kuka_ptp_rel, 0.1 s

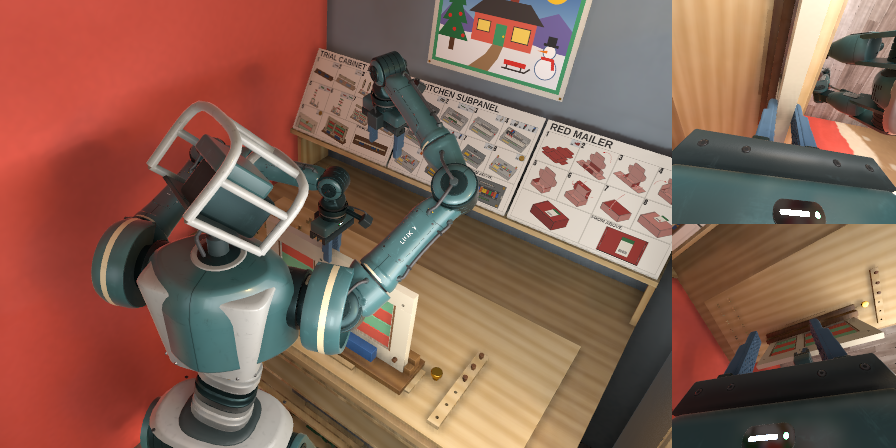R joints 134 37 -97 77 112 -107 -104, 482 -220 524, 23 -1 -97, -54 -83 -12, 69. L joints 107 -8 -90 87 107 -88 -19, 335 -134 280, 0 0 -100, -92 40 0, 20. Torso joints 429. Base. Camera -657 -390 1154, 77 19 -61, 26 -96 3

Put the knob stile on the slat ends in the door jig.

R: PTP_REL {A1 0.04, A2 0.04, A3 0.02, A4 0.08, A5 0.02, A6 -0.01, A7 0.05}
L: PTP_REL {A1 0.10, A2 -0.06, A3 -0.02, A4 0.09, A5 -0.07, A6 -0.03, A7 0.18}
L: GRIP(35.8)
